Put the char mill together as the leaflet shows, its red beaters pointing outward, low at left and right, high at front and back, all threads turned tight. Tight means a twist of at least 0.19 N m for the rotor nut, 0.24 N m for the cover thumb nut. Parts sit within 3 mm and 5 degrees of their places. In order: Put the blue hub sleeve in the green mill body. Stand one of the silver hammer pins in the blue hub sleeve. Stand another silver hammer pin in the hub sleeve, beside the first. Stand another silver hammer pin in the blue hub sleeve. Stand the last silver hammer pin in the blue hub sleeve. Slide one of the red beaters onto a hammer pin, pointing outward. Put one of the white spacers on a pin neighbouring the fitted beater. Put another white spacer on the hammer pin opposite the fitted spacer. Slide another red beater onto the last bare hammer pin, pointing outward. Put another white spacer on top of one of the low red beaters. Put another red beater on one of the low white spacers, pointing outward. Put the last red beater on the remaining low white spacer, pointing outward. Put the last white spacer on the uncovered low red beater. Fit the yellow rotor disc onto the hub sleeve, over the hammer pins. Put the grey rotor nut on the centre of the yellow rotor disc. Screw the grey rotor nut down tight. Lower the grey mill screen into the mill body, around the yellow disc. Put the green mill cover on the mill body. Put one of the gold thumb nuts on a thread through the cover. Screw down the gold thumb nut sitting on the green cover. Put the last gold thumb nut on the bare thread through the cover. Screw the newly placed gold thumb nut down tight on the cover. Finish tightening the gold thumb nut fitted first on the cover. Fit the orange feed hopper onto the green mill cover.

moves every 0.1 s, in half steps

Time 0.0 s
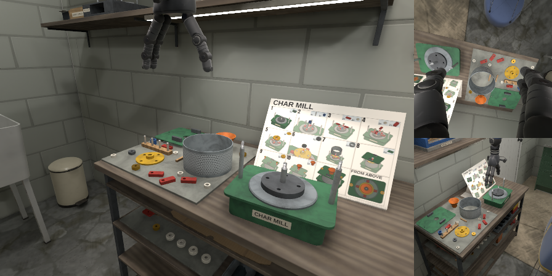C520 R480506408500600499411500546152t500408677i515590678m485590678e526395312

R496498498
hold
R498496499
R499496497
R503494495501502498500
R505494494
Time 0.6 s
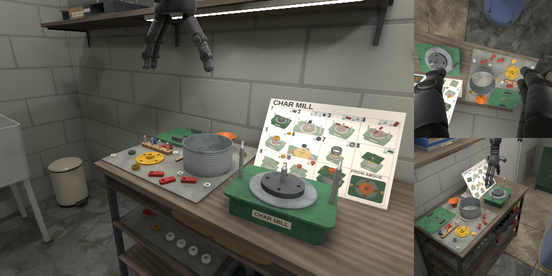C520 R481506407500600499411501546152t500408677i515590678m485590678e526395311

R506492492500504500500e504500484
R507492490502504501500e501498480
R510492489503504499500e503498477
R513492488501504498500e503500477
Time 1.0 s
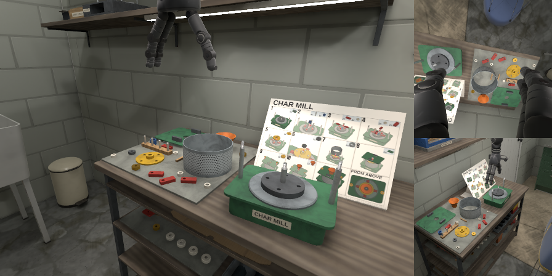C520 R483505406500600500413500548152t500408677i515590678m485590678e526394307

R515490487501506498500e502500474
R517490484503506499500e504502470
R518488482503506499500e504500466
R519488480503508499500e504500466
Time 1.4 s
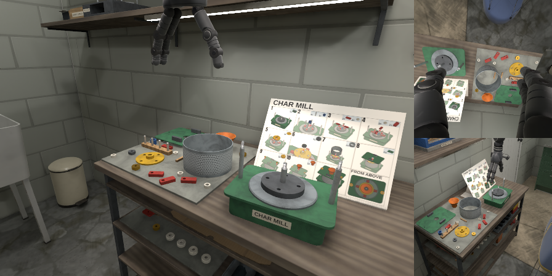C520 R488503403500600502415499552152t500408677i515590678m485590678e526394301

R519488480503508499500e502500465
R521488479503508499500e501500462
R522488478502508501500e503502459
R521488475502510501500e502502456
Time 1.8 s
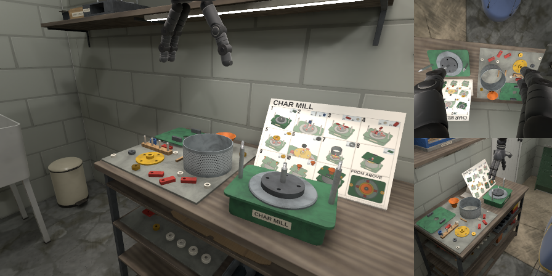C520 R493501398500600504418498557152t500408677i515590678m485590678e526393292

R521488475504510500500e501502453
R522488473504510500500e502506452
R523488471504510500500e500506451
R523490471504510502500e500508451
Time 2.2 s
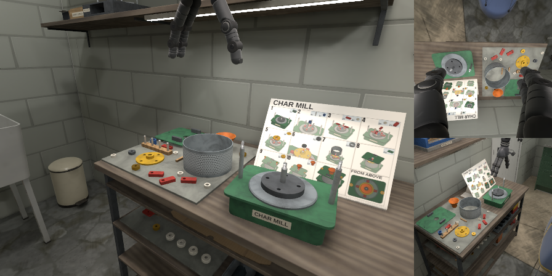C520 R499499393500600507423495563152t500408677i515590678m485590678e526393282

R521490470504510502500e501510449
R520492470504510502500e501512449
R520492470504510502500e502514447
R520494470505510503500e501516445
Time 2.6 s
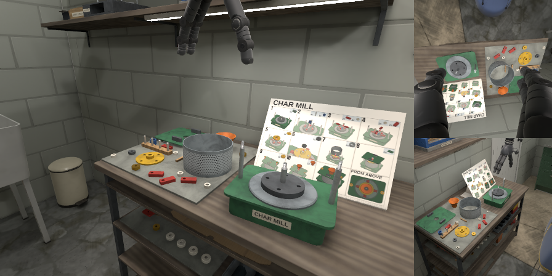C520 R504498386498599511428491569152t500408677i515590678m485590678e525395270

R518494469505510503500e501518445
R516496468504512504500e503522445
R515498470504512504500e503524445
R512498470506510505500e502528447
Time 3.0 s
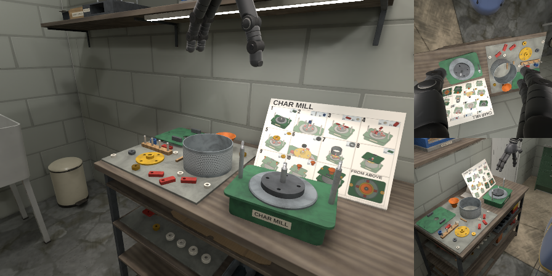C520 R509498380496599515435486574152t500408677i515590678m485590678e525399258

R510500471506508505500e501528445
R510502471506510505500e502530447
R509504473505510507500e503534450
R506504474505508507500e504536453
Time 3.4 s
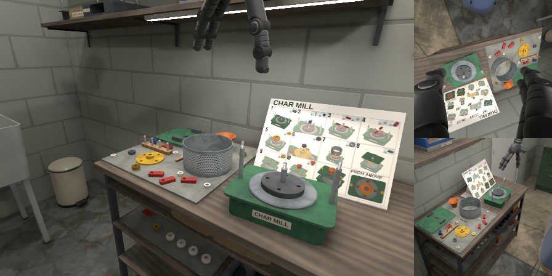C520 R511499374492598521441479578152t500408677i515590678m485590678e525405247

R503506477505508507500e504540453
R500506478505508507500e504540455
R499510479505508507500e504542455
R497510483507506508500e505544458
